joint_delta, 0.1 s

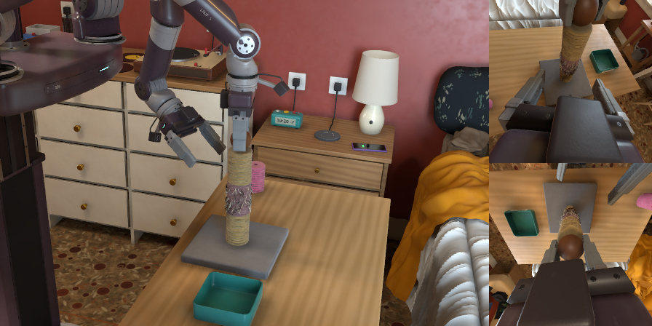R joints -29 52 17 61 0 48 -167, 514 61 283, 1 0 -100, -28 96 0, 46. L joints -16 35 63 102 0 -75 0, 415 87 221, 79 -23 -57, -28 -96 1, 94. Torso joints 917. Base. Camera 963 -1057 776, -33 85 -41, 92 38 4

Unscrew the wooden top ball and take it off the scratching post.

R500501499499500502500512 B500500500
